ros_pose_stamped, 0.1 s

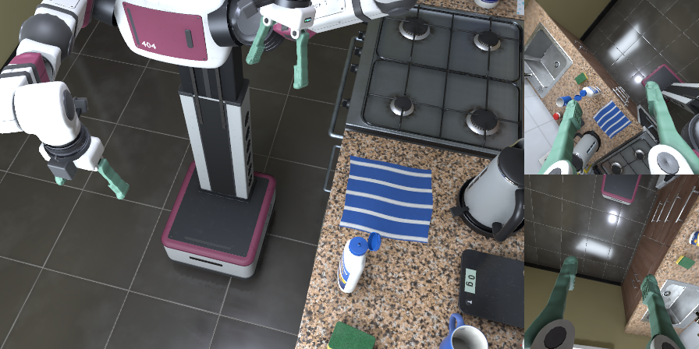R 527 22 450, 0 0 -100, 0 100 0, 100. L 263 290 534, 43 -6 -90, -46 -88 -16, 100. Camera 885 437 1222, -50 -14 -86, -26 97 -1
right_pose: {position: {x: 0.5268, y: 0.0224, z: 0.4503}, orientation: {x: 0.000, y: -1.000, z: 0.000, w: 0.000}}
right_gripper: {position: 0.1000}
left_pose: {position: {x: 0.2633, y: 0.2900, z: 0.5341}, orientation: {x: -0.943, y: 0.248, z: -0.222, w: 0.027}}
left_gripper: {position: 0.1000}

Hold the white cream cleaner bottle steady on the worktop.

idle: true
